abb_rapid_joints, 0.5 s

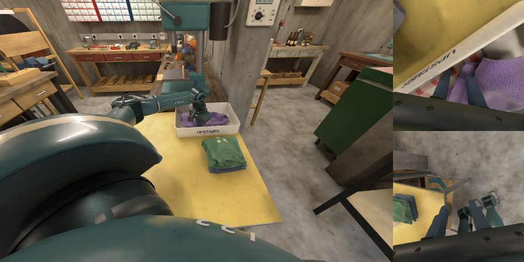R joints 71 76 -61 139 -89 78 85, 341 -211 1018, 23 29 -93, -35 -87 -36, 42. L joints 58 60 -63 73 -107 76 -168, 528 456 854, 15 2 -99, -3 100 1, 30. Torso joints 405. Base. Head 45 41. Camera 89 59 1341, 54 53 -66, 70 -71 0
T_ROB_R: MoveAbsJ [70.6,75.9,-61.3,139.3,-89.4,78.5,85.5], vmax, fine, tool0;
T_ROB_R: g_MoveTo 41.7;
T_ROB_L: MoveAbsJ [57.7,59.7,-62.9,73.1,-107.1,75.6,-167.6], vmax, fine, tool0;
T_ROB_L: g_MoveTo 30.2;
Set_torso [404.9];
Set_base [0.0,0.0,0.0];
Set_head [44.6,41.2];

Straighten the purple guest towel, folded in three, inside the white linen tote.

T_ROB_L: MoveAbsJ [57.7,59.9,-62.8,71.9,-106.7,75.4,-169.1], vmax, fine, tool0;
T_ROB_L: g_MoveTo 6.8;
Set_base [0.1,0.0,0.0];
